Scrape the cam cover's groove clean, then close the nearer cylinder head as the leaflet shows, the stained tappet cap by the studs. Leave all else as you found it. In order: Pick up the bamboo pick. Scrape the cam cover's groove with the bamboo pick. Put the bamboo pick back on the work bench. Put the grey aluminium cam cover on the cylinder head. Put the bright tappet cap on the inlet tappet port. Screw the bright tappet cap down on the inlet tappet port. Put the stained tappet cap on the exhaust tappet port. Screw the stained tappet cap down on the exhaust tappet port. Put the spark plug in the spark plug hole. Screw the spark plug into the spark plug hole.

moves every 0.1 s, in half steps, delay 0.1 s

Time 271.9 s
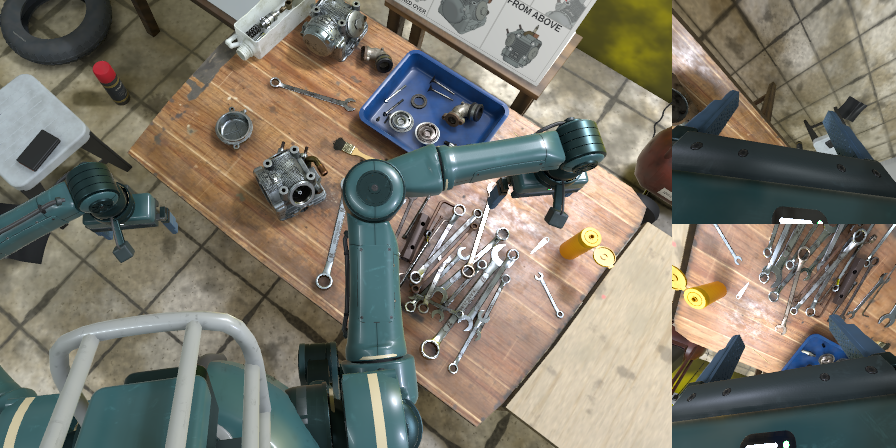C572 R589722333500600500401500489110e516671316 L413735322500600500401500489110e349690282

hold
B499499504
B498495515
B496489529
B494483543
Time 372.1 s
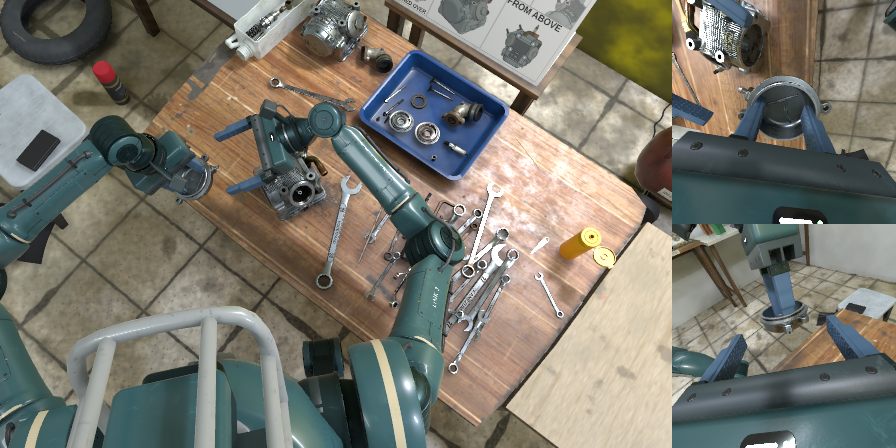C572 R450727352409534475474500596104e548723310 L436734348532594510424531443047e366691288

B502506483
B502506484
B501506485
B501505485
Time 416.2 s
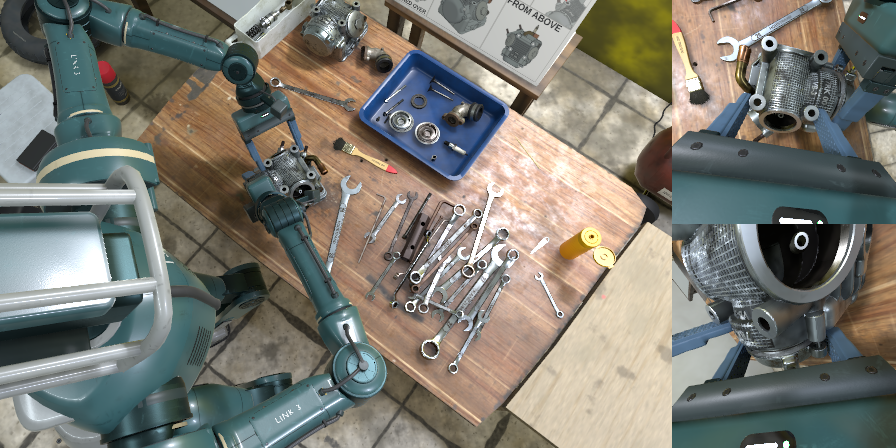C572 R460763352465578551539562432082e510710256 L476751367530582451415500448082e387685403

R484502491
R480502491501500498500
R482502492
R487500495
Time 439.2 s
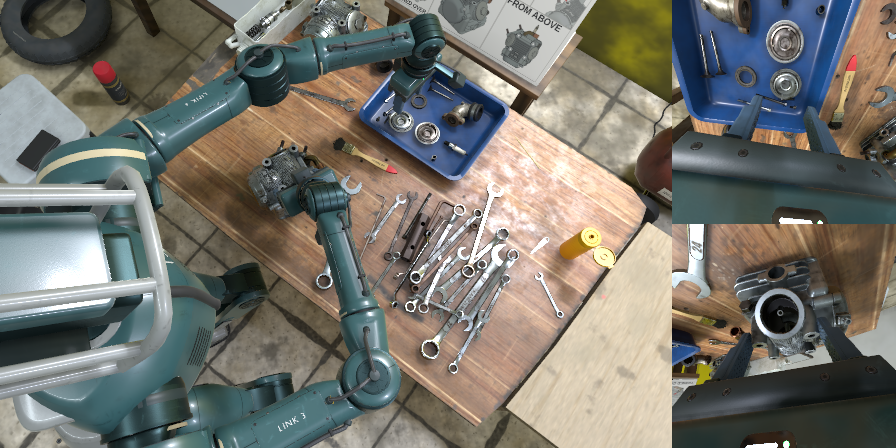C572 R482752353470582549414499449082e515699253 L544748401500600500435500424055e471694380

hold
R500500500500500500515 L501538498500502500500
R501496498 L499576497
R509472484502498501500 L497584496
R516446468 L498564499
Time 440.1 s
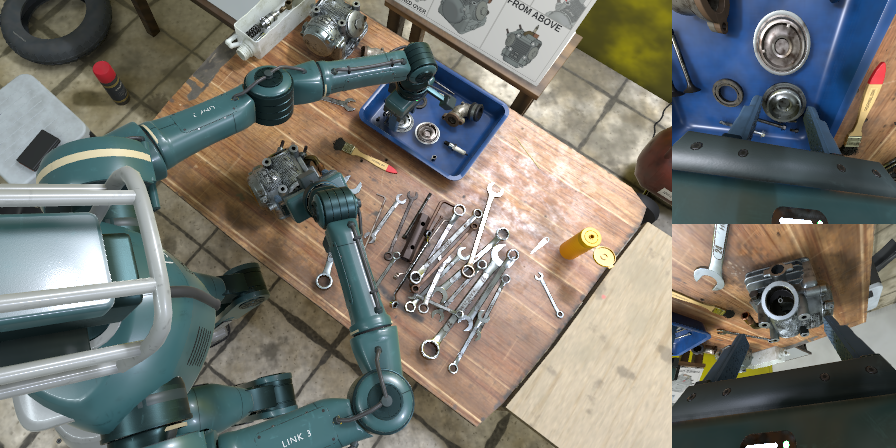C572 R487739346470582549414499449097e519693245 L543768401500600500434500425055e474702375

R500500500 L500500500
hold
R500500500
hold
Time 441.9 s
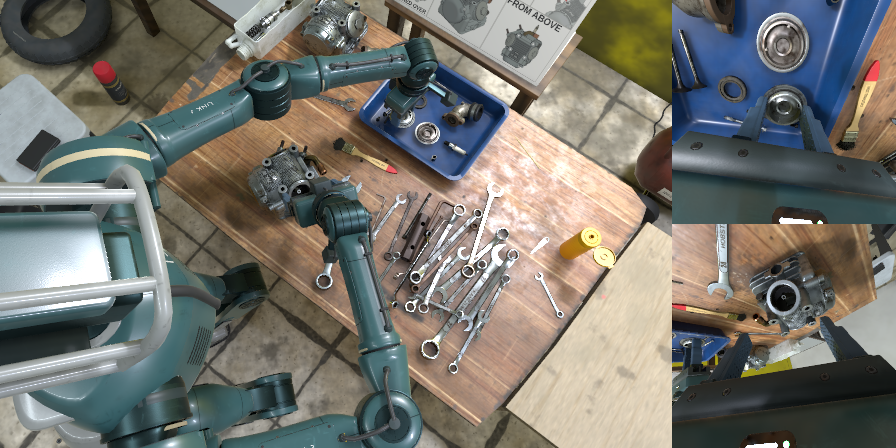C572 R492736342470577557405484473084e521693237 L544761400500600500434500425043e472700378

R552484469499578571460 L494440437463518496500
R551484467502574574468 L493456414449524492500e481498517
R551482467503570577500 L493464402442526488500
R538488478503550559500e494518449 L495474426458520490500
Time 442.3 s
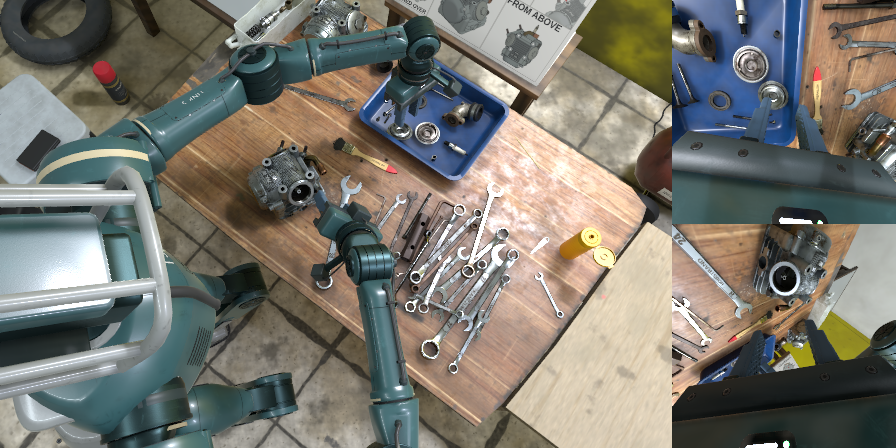C572 R503733335473562574426438525048e522700220 L542747388502597476425486435032e468697383

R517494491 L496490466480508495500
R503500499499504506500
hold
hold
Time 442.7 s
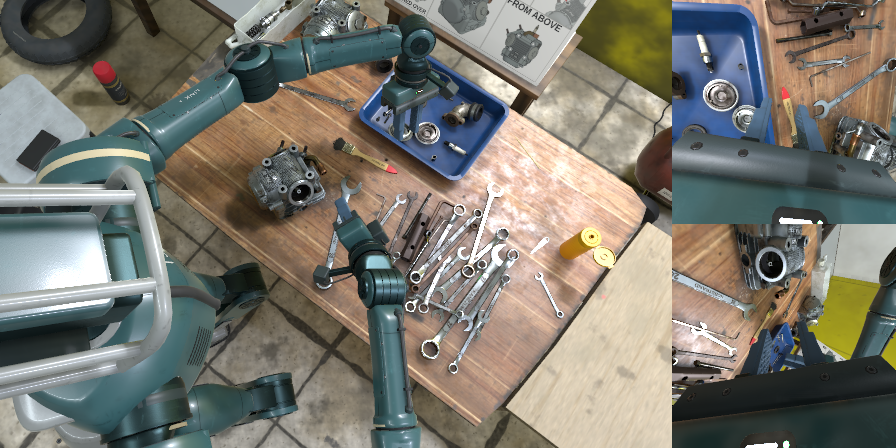C572 R508731332475554580452421539034e522702213 L541744378504591458419478446032e466699384

R500500500500500500500 L502508517514534487523
L505514532527570476500
L505516540530586475500
L505518540531588478500
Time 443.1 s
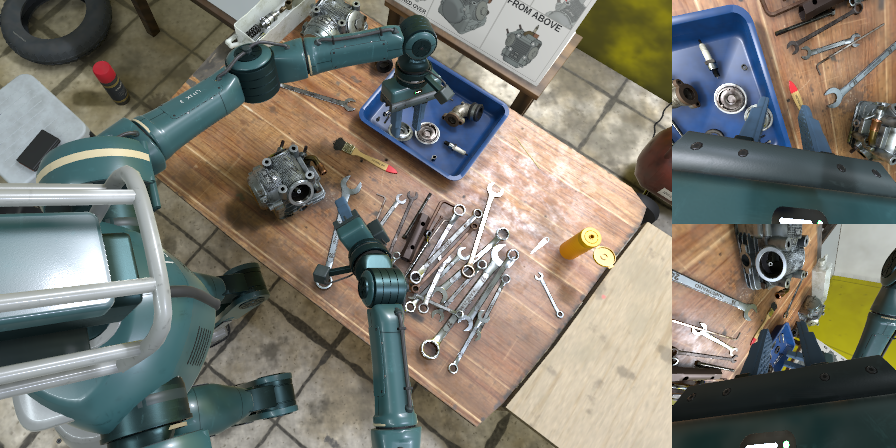C572 R508731332475554580453421539034e522702213 L542745382503594466407491466044e467698384

L507518541530588483500
L505516540530588487500
L505514540529590493500
L504514537526586499500e510490490
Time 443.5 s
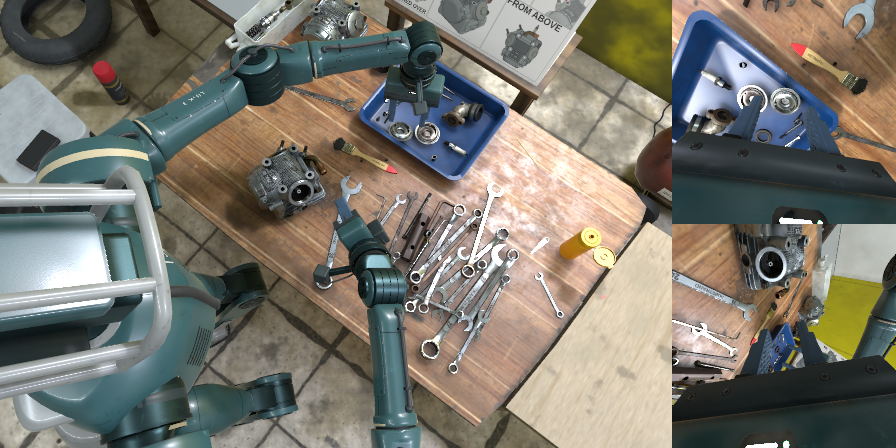C572 R508731332475554580452421539034e522702213 L543749390501599487404505529055e469697382

L506508522516554500500
L502502508
L499502502503502499500
hold
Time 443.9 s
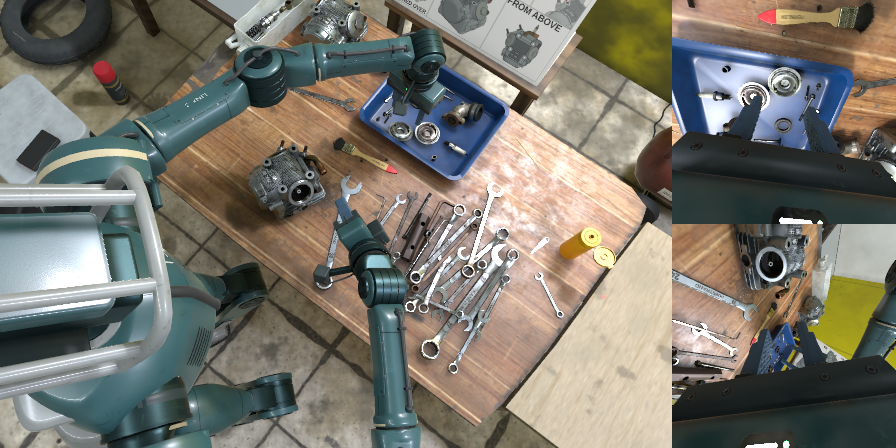C572 R508731332475554580452421539034e522702213 L544751395500600500424500565055e470696380

L500500500
L500506500497500501500
L497536494488500500500
L493566487481498501500
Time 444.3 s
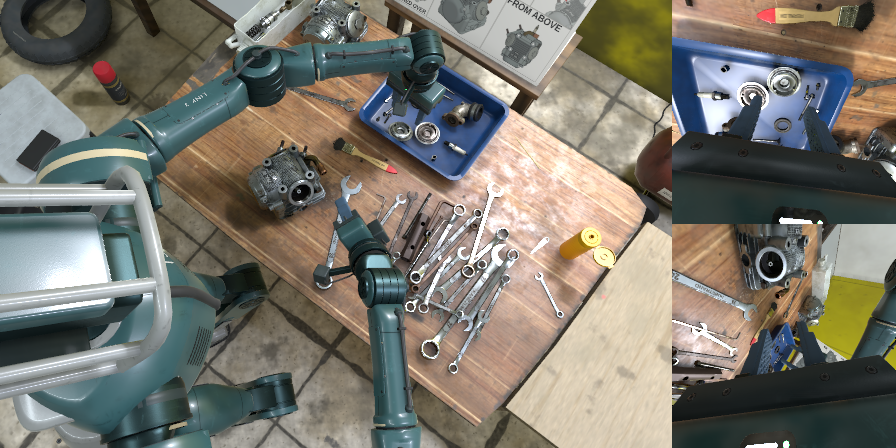C572 R508731332475554580452421539034e522702213 L544752395500600500424500565055e470696381

L493566492486498501500
L497548494493500501500
L499536497
L500530500
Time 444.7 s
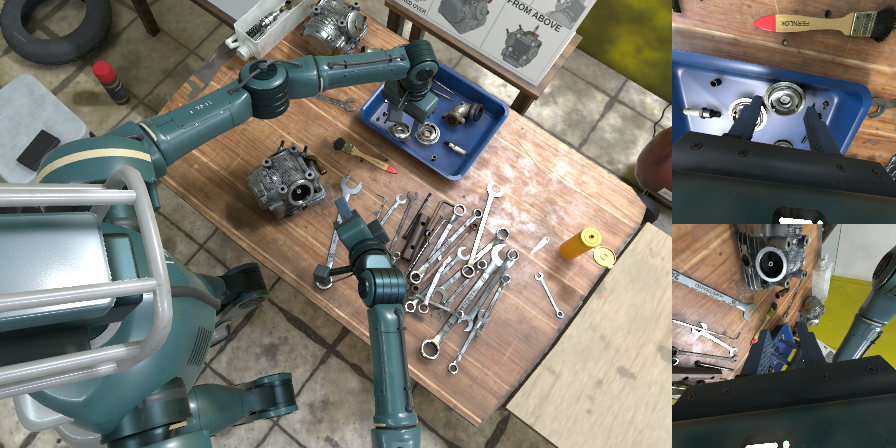C572 R508731332475554580452421539034e522702213 L543764394499599490423506564055e472702378

L500518500
L500506500
hold
hold
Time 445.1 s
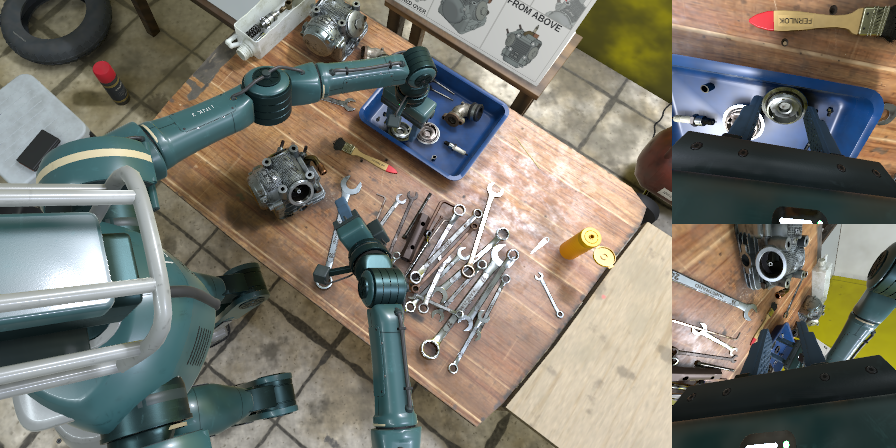C572 R508731332475554580452421539034e522702213 L543768393499599490424506564055e472704376

L500502500500500500477
hold
hold
hold
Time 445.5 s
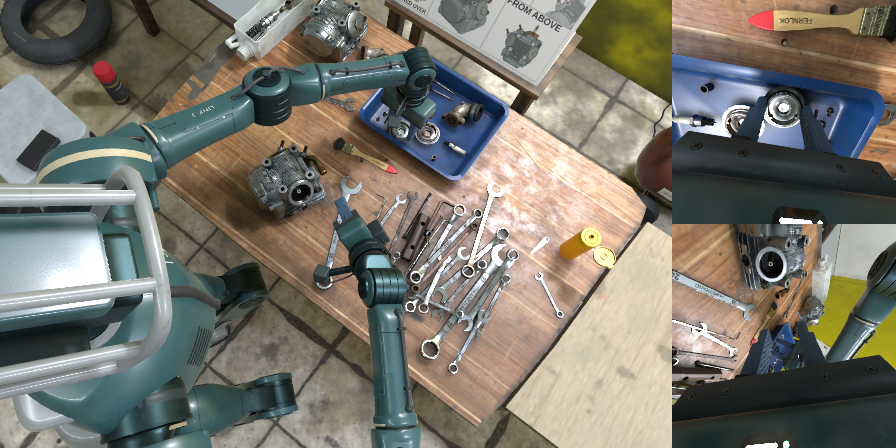C572 R508731332475554580452421539034e522702213 L543768393499599490424506564043e473704376

hold
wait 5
R516494488501518526500 L500454500
R533488477504538555500 L501408498498500499500
R541486472504544566500 L500390479488494500500
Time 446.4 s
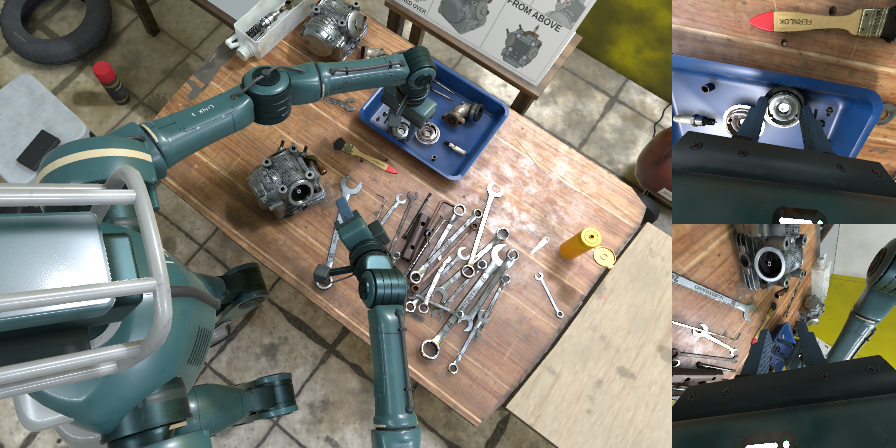C572 R509731332475552581460418541034e521702212 L543765393499599490423506564043e472703377

R540486474506540567500 L497404452474486501500e489464519
R541486475506538570500 L495428419451474502500e485486519
R541486472506536570500 L492448392433466506500
R540486474506532570500 L491458378423464510500
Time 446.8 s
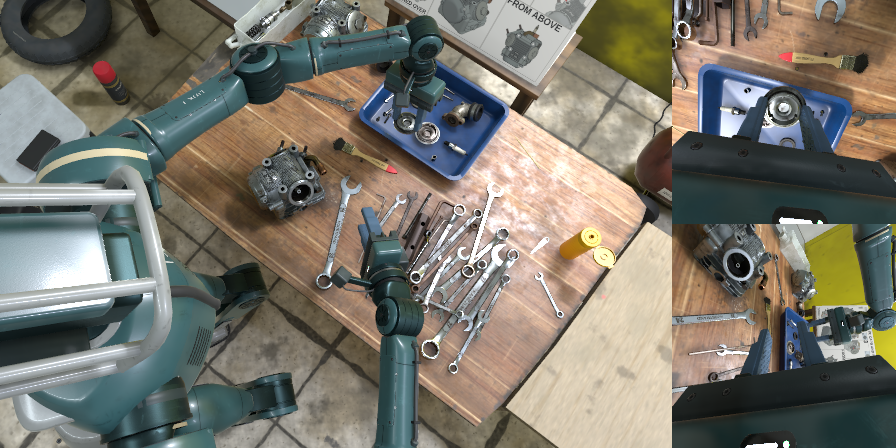C572 R518727326479537590518411541034e518708202 L542744384501596471417517554043e469696382

R540486474508530571500 L492458376420466515500
R540486474509526574500e482524471 L491454378420470519500
R541486472511524575500 L490454380418472523500
R541486472512520576500 L490452382419476526500e472568496
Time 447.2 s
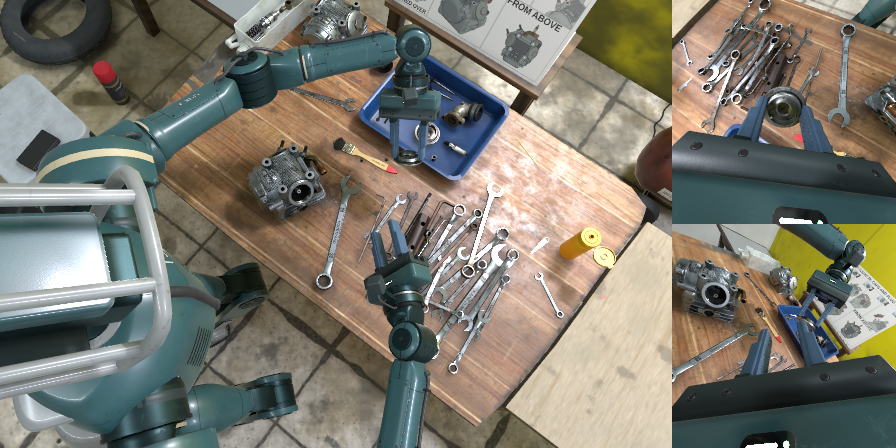C572 R526724320484522596570433527034e514713195 L540735358505566425406528519043e464706384

R539486471512518576500 L489450384420482528500e473570487
R539486471512514576500e476538489 L490448387419488530500e478576474
R537486475514510570500e472550496 L492452397423492530500
R524492486510506544500e479538500 L495470435450496520500
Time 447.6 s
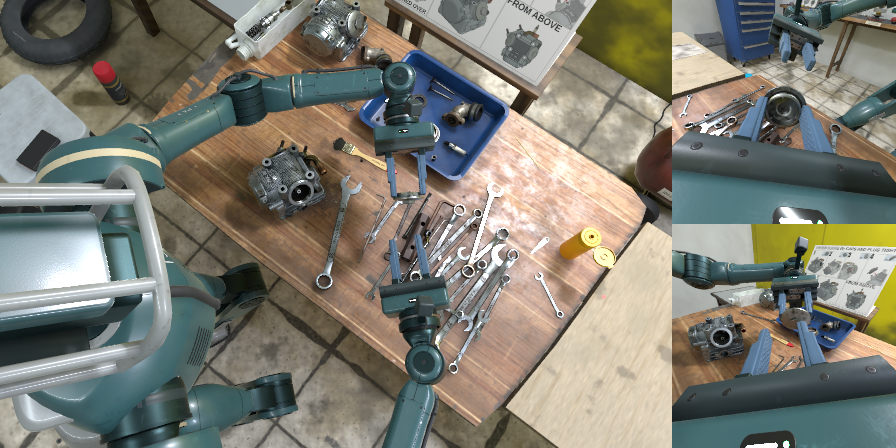C572 R535721314489506599597481512034e510720191 L537724334508516402401511494043e458721382

R507496495 L499488477480498507500
hold
R500502500500500500500
hold
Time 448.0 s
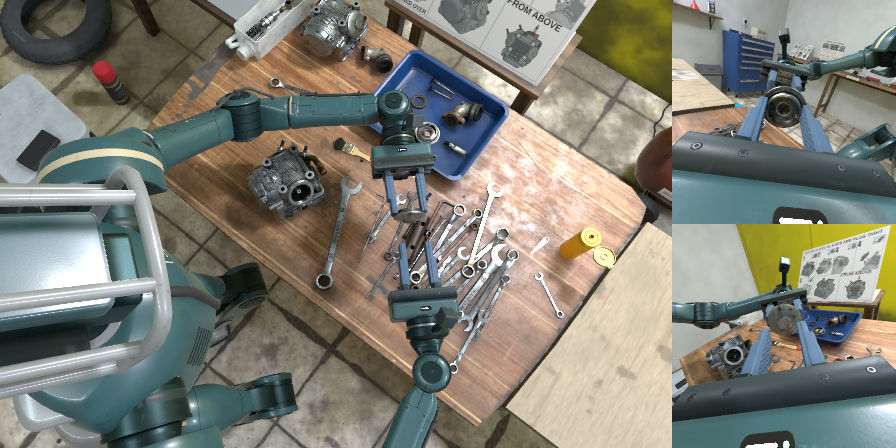C572 R538720312491500600600500509034e507725191 L537719326509494401400500491043e457727379

hold
L499502497
hold
hold
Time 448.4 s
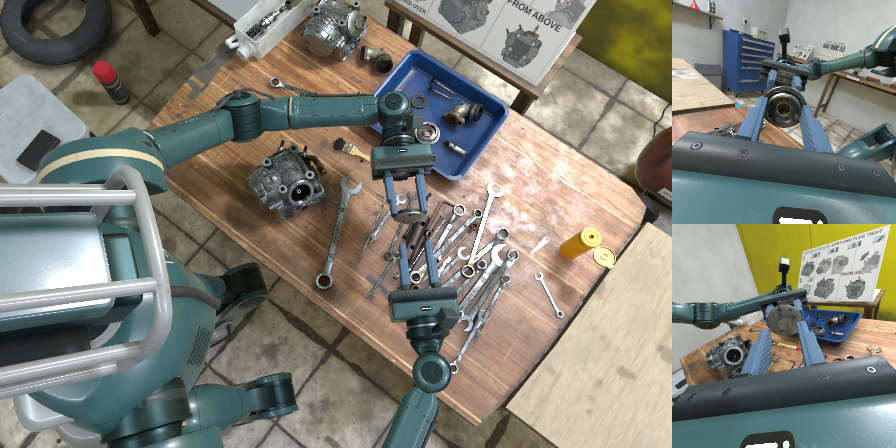C572 R538720312491500600600500509034e507725191 L537720326509494401400500491043e457727379

L500502500
hold
hold
R496508532
R492516560
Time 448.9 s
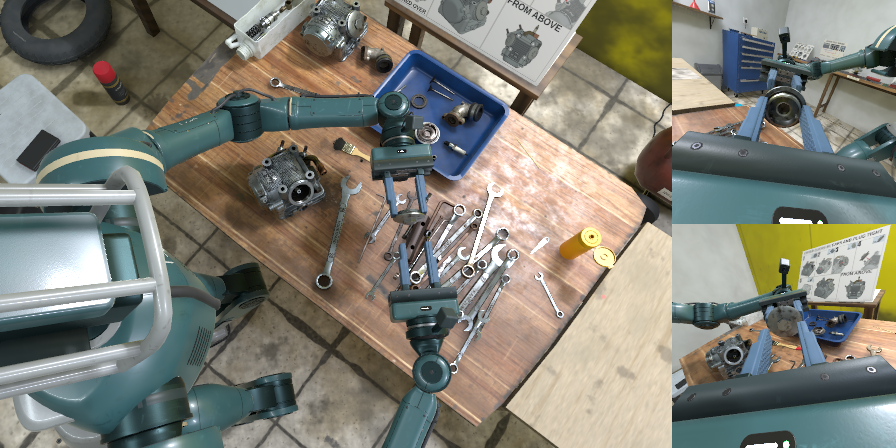C572 R538720312491500600600500509034e507725191 L537720326509495401400500491043e456728379

R491514561
R495506541
R498500520
R501498507
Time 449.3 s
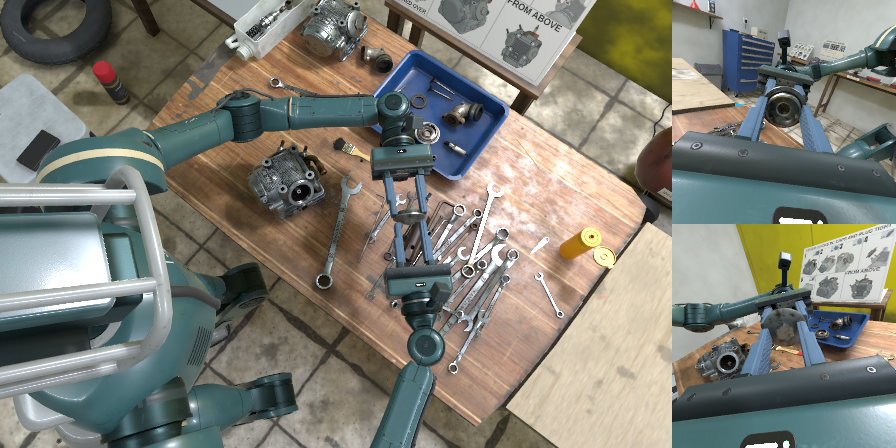C572 R536723323491500600600500509034e509727200 L537720326509495401400500491043e456728379

hold
hold
R500500500500500500476
hold
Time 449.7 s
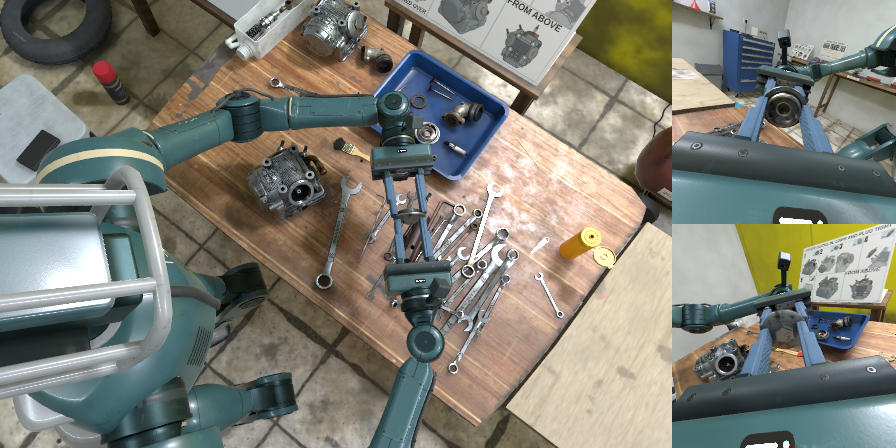C572 R537723324492500600600500508034e510727201 L537720326509494401400500491043e456728379

hold
hold
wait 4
L501500498500500500540
L501500498500500500540
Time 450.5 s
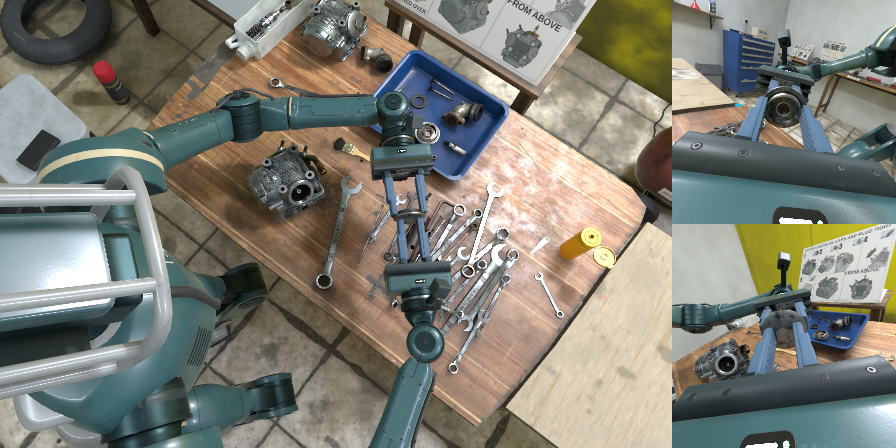C572 R537723324492500600600500508024e510727201 L537720326509495401400500491043e456728379

L500500500500500500540
L498500499500500500540
L500500500500500500533
hold
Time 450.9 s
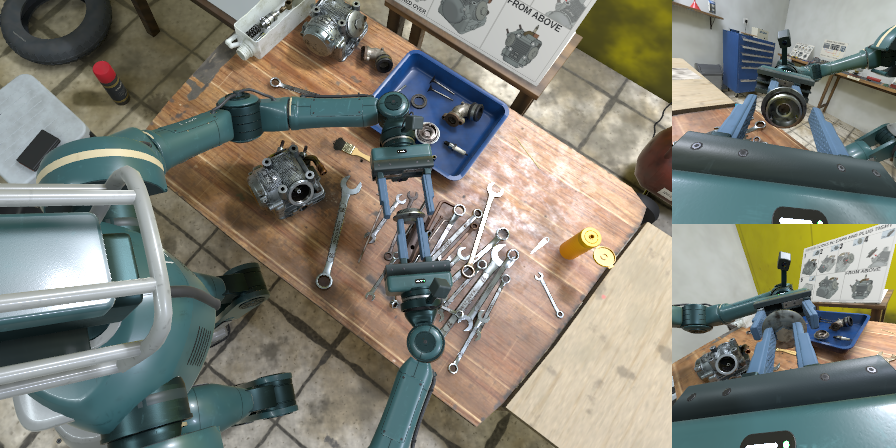C572 R537723324491500600600500509024e510727201 L537720326509494401400500491073e456728379

hold
hold
hold
hold
L494500522
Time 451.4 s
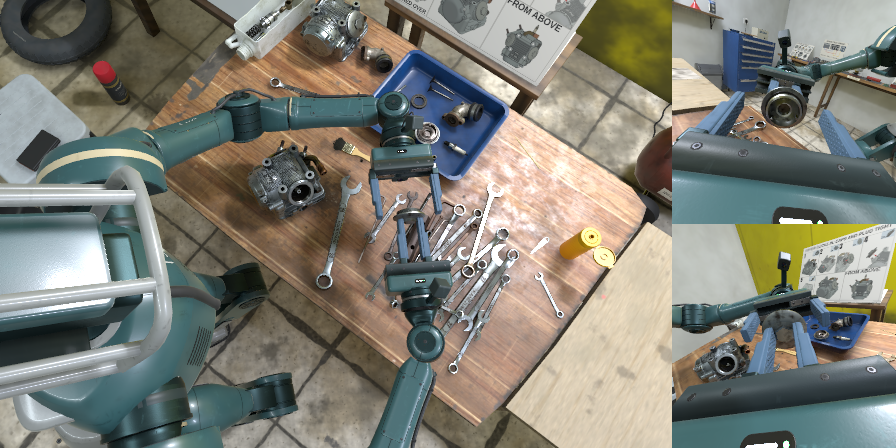C572 R537723324492500600600500508024e510727201 L537720326509495401400500491097e456728379

L486504561
L467510583510498503500
L442518575525494509500
R484506505495496497500 L421522559534490512500
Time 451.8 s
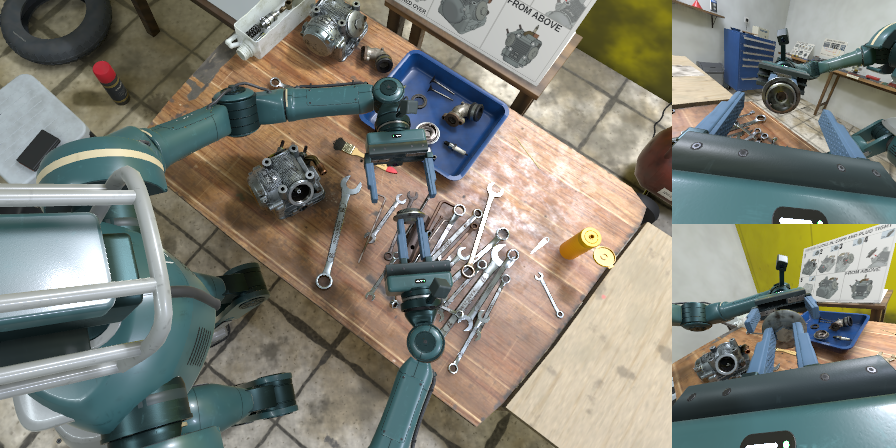C572 R537723324491500600600500509024e510727201 L534721336510497401400499490097e453726382

R456520512484490496500 L414524551537488512500
R438530516476484493500 L413524550539488513500e394456562
R434534516474482493500 L412524551538488514500e396444554
R434534516474482493500 L411524553536488513500e397434545
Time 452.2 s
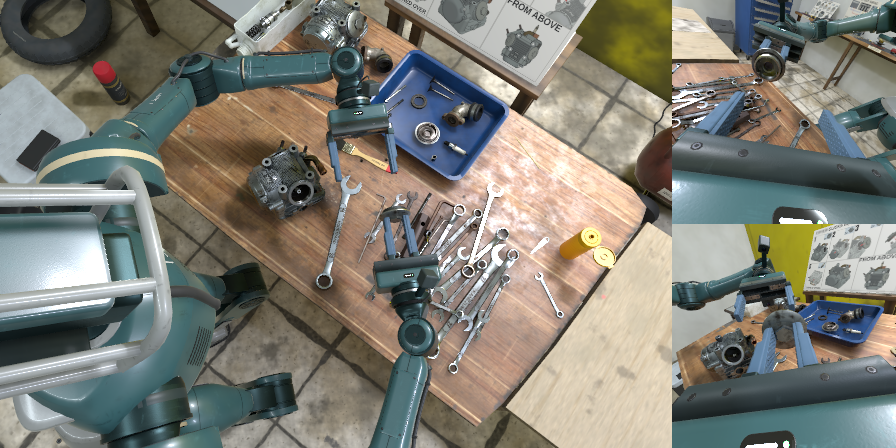C572 R529726326485510598599498515024e512722201 L516726348518525405402495480097e431720397

R433534517474480493500 L412524551534488512500e398428535
R434534516474480493500 L411522553537486512500e399420524
R435532514474482493500 L412522554537486512500e403408514
R435532514474482493500 L412520554537486512500
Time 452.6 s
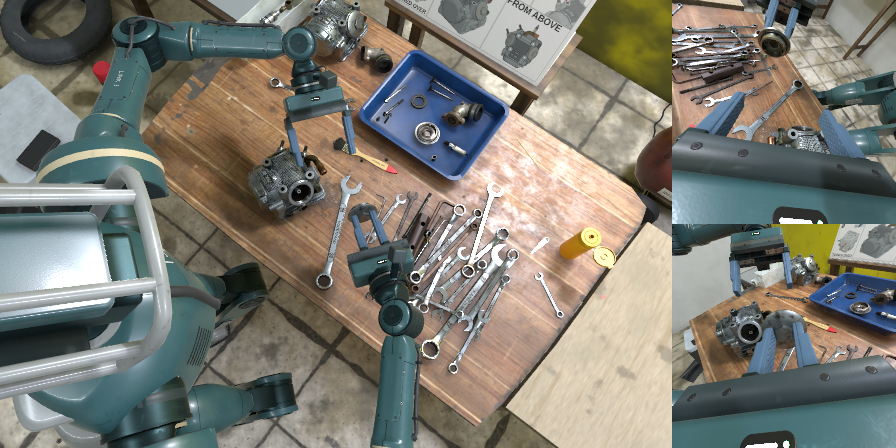C572 R514734330472529592595497530024e518712205 L497732359524551418406492468097e409704405

R437534515474480493500 L410520555535486511500
R435534514474480493500 L410520555535484511500
R435532514474480493500e513454555 L410520555535484511500
R449524508480484495500e508464548 L430514543528488507500
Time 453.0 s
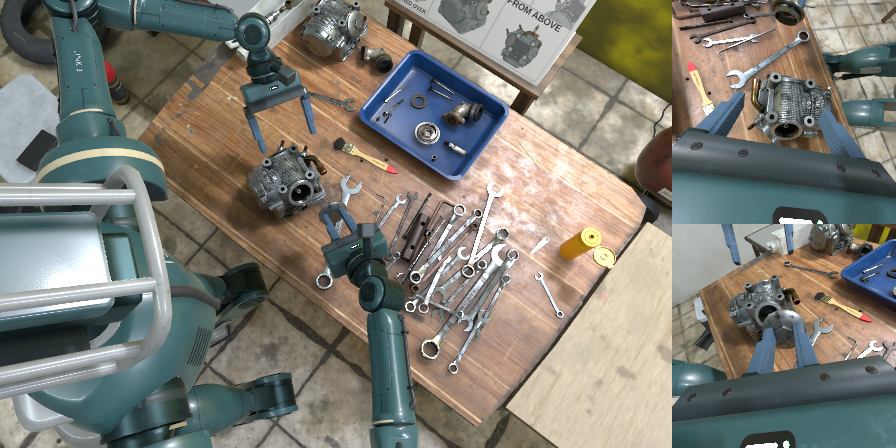C572 R500741333462547580590499543024e522702215 L478736371527573438411495455097e390678403

R476512505 L464506523514494503500
hold
hold
R500498500
